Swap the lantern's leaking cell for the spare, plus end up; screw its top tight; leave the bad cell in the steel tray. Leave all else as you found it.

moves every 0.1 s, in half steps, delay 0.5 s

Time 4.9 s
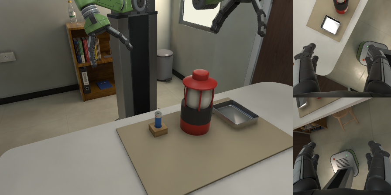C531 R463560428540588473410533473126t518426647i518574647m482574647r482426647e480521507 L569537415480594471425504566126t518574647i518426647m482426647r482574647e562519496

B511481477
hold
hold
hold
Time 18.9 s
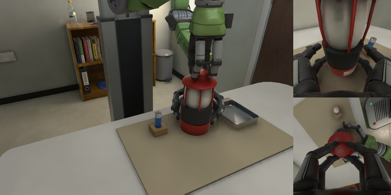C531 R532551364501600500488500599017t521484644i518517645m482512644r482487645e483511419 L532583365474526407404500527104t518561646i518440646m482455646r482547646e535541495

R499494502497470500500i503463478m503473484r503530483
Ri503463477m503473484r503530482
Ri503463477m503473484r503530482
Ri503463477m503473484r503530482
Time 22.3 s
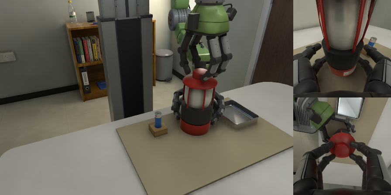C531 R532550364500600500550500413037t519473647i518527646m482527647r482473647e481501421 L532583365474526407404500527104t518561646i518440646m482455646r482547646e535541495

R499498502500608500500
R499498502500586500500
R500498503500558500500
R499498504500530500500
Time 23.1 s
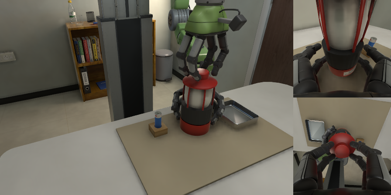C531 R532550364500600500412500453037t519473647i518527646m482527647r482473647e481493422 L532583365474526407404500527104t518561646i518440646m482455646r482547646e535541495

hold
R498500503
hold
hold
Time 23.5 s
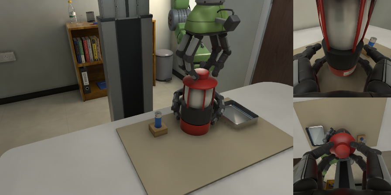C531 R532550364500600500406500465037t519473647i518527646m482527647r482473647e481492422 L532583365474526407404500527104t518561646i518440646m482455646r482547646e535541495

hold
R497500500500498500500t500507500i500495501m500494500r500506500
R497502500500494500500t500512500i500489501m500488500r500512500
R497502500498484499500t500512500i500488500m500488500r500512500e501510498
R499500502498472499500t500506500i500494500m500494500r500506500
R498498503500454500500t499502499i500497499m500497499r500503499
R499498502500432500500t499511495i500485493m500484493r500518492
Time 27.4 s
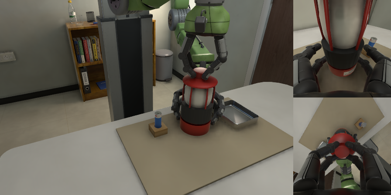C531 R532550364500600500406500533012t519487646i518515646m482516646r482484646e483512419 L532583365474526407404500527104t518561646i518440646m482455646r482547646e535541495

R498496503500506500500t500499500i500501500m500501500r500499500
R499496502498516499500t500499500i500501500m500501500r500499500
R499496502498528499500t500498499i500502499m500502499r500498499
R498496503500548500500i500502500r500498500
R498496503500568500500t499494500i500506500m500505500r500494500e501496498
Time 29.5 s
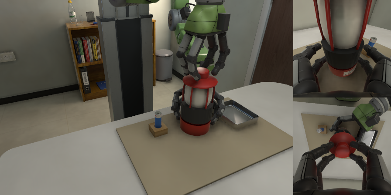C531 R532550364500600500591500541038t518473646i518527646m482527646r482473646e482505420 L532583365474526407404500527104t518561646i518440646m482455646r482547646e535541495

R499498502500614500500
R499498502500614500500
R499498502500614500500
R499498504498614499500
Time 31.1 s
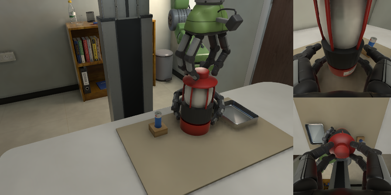C531 R532550364500600500408500461038t518473646i518527646m482527646r482473646e481493422 L532583365474526407404500527104t518561646i518440646m482455646r482547646e535541495

R499498502499484502500t500511500i500489500m500488500r500512500
R499498502499474502500t500502500i500498500m500498500r500502500
R498498503500454500500t500507497i500488496m500488495r500512495
R498498503500432500500t500517492i500475488m500474487r500527487
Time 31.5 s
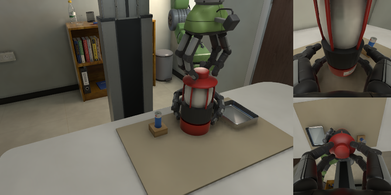C531 R532550364500600500406500465038t518473646i518527646m482527646r482473646e480493422 L532583365474526407404500527104t518561646i518440646m482455646r482547646e535541495

R499498502500410500500t500524488i500466481m500466481r500536480e502518497
R499498502500394500500t500517493i500476489m500476489r500526488
R499496502500388500500t499517492i500475487m500474487r500527486
R498496503500386500500t499519490i500471484m500470484r500531483
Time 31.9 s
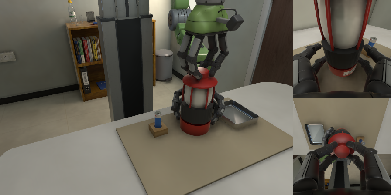C531 R532550364499600500411499454020t518482646i518518646m482518647r482481647e481493422 L532583365474526407404500527104t518561646i518440646m482455646r482547646e535541495

R498498503500386500500t499522489i500467481m500467481r500534481
R499498502500386500500t499523488i500466480m500466480r500536479e502522494 Le501498496
R499498502502386501500
R498498503502386501500
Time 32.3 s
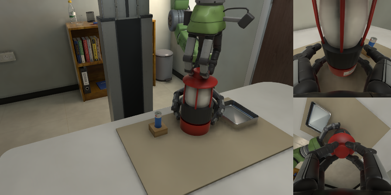C531 R532550364499600500455499411014t519485645i518515645m482515645r482484645e481496422 L532583365474526407404500527104t518561646i518440646m482455646r482547646e535541495

R498498503500386500500
R497498500500386500500
R496498502502388501500
R498498503502386501500e506516492 Le501498496
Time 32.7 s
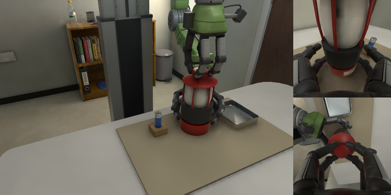C531 R532550364500600499536499407013t520486645i518515645m482515645r482484645e481500422 L532583365474526407404500527104t518561646i518440646m482455646r482547646e535541495

R499498502500386500500
R499498502499386502500
R498498503499386502500
R498498503499386502500
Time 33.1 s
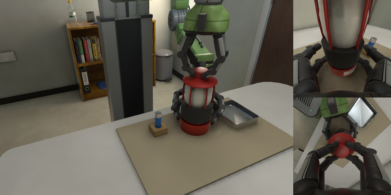C531 R532550364501600499594499465013t520486644i518515645m482515645r482484645e481503421 L532583365474526407404500527104t518561646i518440646m482455646r482547646e535541495

R497496500499388502500
R497498500499386502500
R499498502499386502500
R499498502499386502500
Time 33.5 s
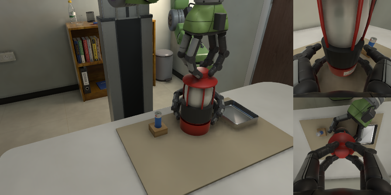C531 R532550364501600500589499546013t520486644i518515645m482515645r482484645e482507420 L532583365474526407404500527104t518561646i518440646m482455646r482547646e535541495

R499498502499386502500
R499498502500386500500
R498498503498386499500
R498496503498392499500
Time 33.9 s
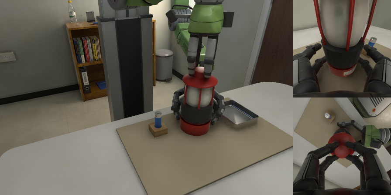C531 R532550364501600501535499594013t520486644i518515645m482515645r482484645e482508420 L532583365474526407404500527104t518561646i518440646m482455646r482547646e535541495

R498494503497414500500
R499492502498442499500
R499488502500470500500
R499486502
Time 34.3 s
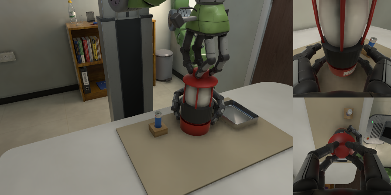C531 R532550364500600501444499583013t520486644i518515645m482515645r482484645e483510419 L532583365474526407404500527104t518561646i518440646m482455646r482547646e535541495

R500488503t499519490i500469483m500469482r500533482
R498494503t499514493i500476488m500476488r500525488
hold
hold
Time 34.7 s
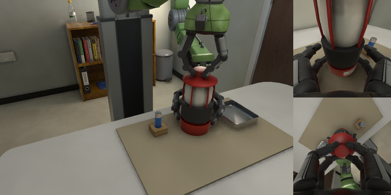C531 R532549364500600501406500533013t520486644i518515645m482515645r482484645e483511419 L532583365474526407404500527104t518561646i518440646m482455646r482547646e535541495

R499488502498504499500 Lt500499500m500535493r500464493
R499478502498508499500 Lm500512499r500487499
R495466503498514499500 Lt500501500i500499500m500499500r500501500
R486460502498522499500t498514493i500475487m500475487r500527486 Lt500502500i500498500m500499500r500501500
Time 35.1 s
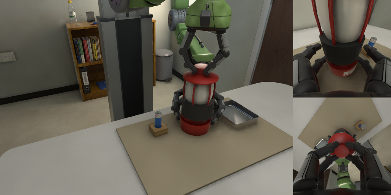C531 R532548364499600501404499529013t520486644i518515645m482515645r482484645e484510418 L532583365474526407404500527104t518561646i518440646m482455646r482547646e535541495

R470460496494528498500t498517492i500472485m500471485r500531484 L499496502t500503500i500497500m500499500r500501500
R452468490491532495500t498520490i500468482m500468482r500534481e468490511 L499492502503500500500m500499500r500501500e500498497
R435480479486534492500t498521489i500467480m500467480r500536479e455504515 L497486500507500498500t500501500i500500499e501496498
R425488468483534489500e449518516 L497480500510500498500t500498500i500502500e500498497
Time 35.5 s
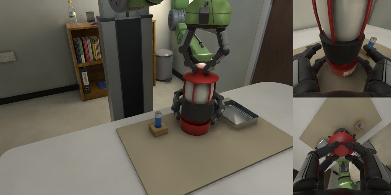C531 R532546363500600500405500531011t520487644i518514645m482514645r482484645e484509418 L532583365474526407404500527103t518560646i518440646m482454646r482547646e535541495

R423494459480532487500e449530513 L496476502514502496500i500504500e500498500
R426498451478532485500 L499472502517500495500
R429498448477532484500 L499470502518500494500
R429498448476532486500 L500470500519500495500t500498500m500495500r500505500
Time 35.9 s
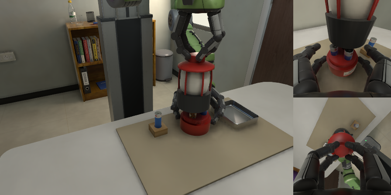C531 R526538362502600496413504549011t520488644i518514645m482514645r482484645e480506420 L532583365474527407404500527109t518563646i518438646m482452646r482550646e535541495

R428496450476532486500 L500468500519500495500t500497500i500501500m500492500r500507500
R428496450476532486500 L502470501519498495500
R433496452477532484500 L502472501517498495500t500498500
R440496457480528487500 L500472500517500495500
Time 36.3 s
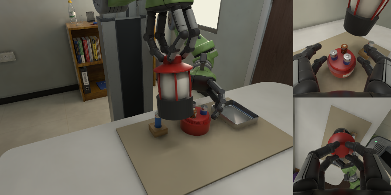C531 R510537353509598481429520567010t520488644i518514645m482514645r482484645e469512423 L532578365474536410404500528104t518561646i518441646m482451646r482550646e534540495

R455496467485522490500 L499480502512500497500
R471496479489514494500 L502486501507500498500
R486496492493508497500 L500492503504500498500
hold
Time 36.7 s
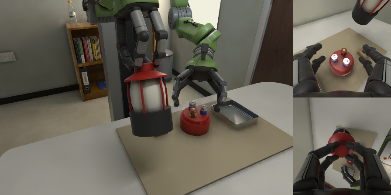C531 R495537340513591462450540577010t520488644i518514645m482514645r482484645e460519425 L532572365476549416404500527100t518558646i518442646m482445647r482556646e534539494

L500498503
hold
hold
hold
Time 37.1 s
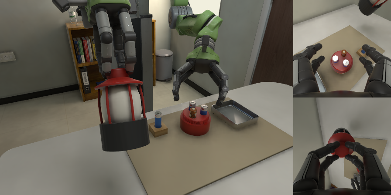C531 R485536332513585450466552579010t520488644i518514645m482514645r482484645e456523426 L532569365478557421404500527099t518558646i518442646m482444646r482557646e535538491

hold
R503498502
hold
hold
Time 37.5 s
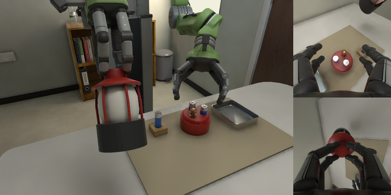C531 R485536332513585448468553578010t520488644i518514645m482514645r482484645e456523427 L532568365478558421404500527099t518557646i518442646m482444646r482557646e535538491

hold
L498498499503502500500t500493500i500507500m500506500r500493500
L495496496507506498500t500487500i500513500m500512500r500488500
L495494491511512496500t500488500i500513500m500512500r500487500
L493494487515516494500i500513500m500512500r500487500
L489494481520520491500t500496500i500513500m500512500r500487500
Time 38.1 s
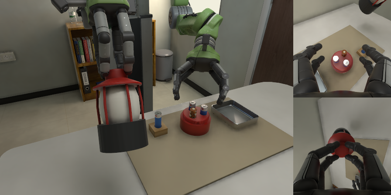C531 R485536332513585448468553578010t520488644i518514645m482514645r482484645e456523427 L532568365478558421404500527099t518557646i518442646m482444646r482557646e535538491

L486494479523524490500t500497500i500512500m500512500r500488500
L488492480522522492500t500495500i500512500m500512500r500488500
L491492485519518492500t500492500i500512500m500512500r500489500
L495494491515514494500t500488500i500504500m500505500r500495500
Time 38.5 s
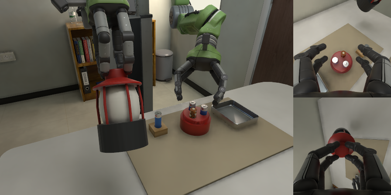C531 R485536332513585448468553578010t520488644i518514645m482514645r482484645e456523427 L531568363475563426405501533075t518545646i518454646m482454646r482545646e535537487

L497494495508508496500t500488500i500504500m500505500r500495500
L498496499504504498500t500492500i500500501m500501500r500500501
Lt500495499i500513497m500513497r500487497
Lt500499500i500501500m500502500r500499500
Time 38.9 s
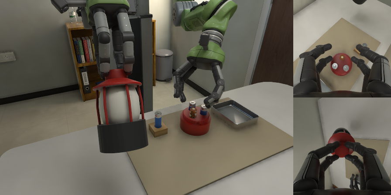C531 R485536331513585448468553578010t520488644i518514645m482514645r482484645e456523427 L528567359469575441412500547057t518541646i518468646m482468647r482531646e537532473

L500498503t500496500i500505499m500505499r500494499
Lt500486496i500515495m500515495r500485495
Lt500500501i500499501m500498501r500502501
Lt500502501i500494502m500494502r500507502
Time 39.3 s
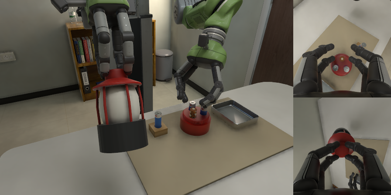C531 R485536332513585448468553578010t520488644i518514645m482514645r482484645e456523427 L528567358468579447414500552039t518528646i518473647m482473646r482526647e538528467

Li500489503r500512503
L502500501m500494501
hold
hold
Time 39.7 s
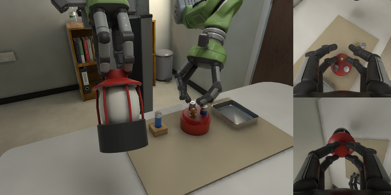C531 R485536332513585448468553578010t520488644i518514645m482514645r482484645e456523427 L528567358468579447414500552026t518523646i518480645m482481645r482518645e538528467

hold
Re500490503 L500502503e500488500
L499508504
L499516504
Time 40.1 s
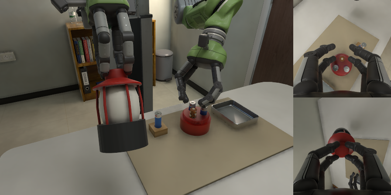C531 R485536332513585448468553578010t520488644i518514645m482514645r482484645e456523427 L528567357468579447415500552033t518525646i518475646m482476647r482525647e538528467

L501524506
R500496503 L500522503
L500522503
L499516502498500499500
L500510503
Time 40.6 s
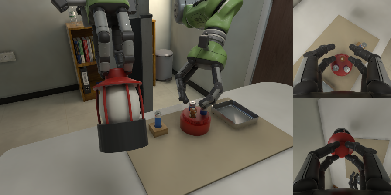C531 R485536331513585448468553578010t520488644i518514645m482514645r482484645e456522427 L528568357468579447414500552034t518525647i518475646m482475647r482525647e538527467

hold
hold
hold
Lm500508501r500492501
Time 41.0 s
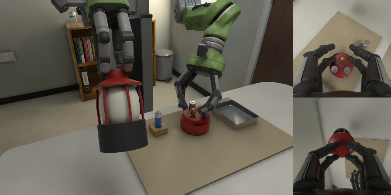C531 R485536332513585448468553578010t520488644i518514645m482514645r482484645e455522427 L528573358468579447415500552034t518525647i518475646m482475647r482525647e538528468

Lm500513497r500487497
Lm500514497r500486497
Lm500514495r500486495
Lm500513496r500487496
Lm500514495r500486495
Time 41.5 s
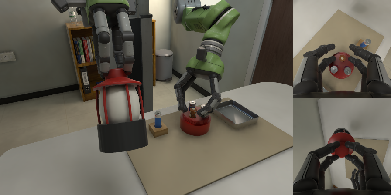C531 R485536332513585448468553578010t520488644i518514645m482514645r482484645e455522427 L528575358468579447415500552034t518525647i518475646m482475647r482525647e538528468

hold
hold
hold
L500490503
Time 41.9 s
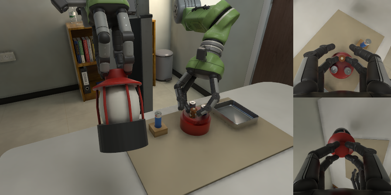C531 R485536332513585448468553578010t520488644i518514645m482514645r482484645e455522427 L528575358468579447415500552034t518525647i518475646m482485645r482515645e538528468

L500480503
L500466503
L500452503503500500500
L503438502
L509434505
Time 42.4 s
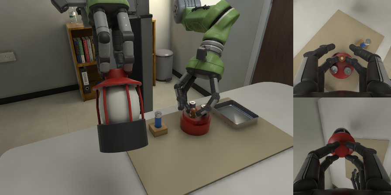C531 R485536332513585448468553578010t520488644i518514645m482514645r482484645e455522427 L528575358468579447415500552034t518525647i518475646m482486645r482514645e538528468

L529442515
L550458524
L569478532
L584496539
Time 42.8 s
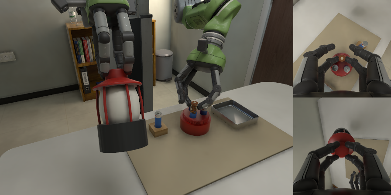C531 R485536332513585448468553578010t520488644i518514645m482514645r482484645e455522427 L528568358468579447414500552034t518525647i518475646m482486645r482514645e538527467

L586512540
L582524538
L571540533
L559548529
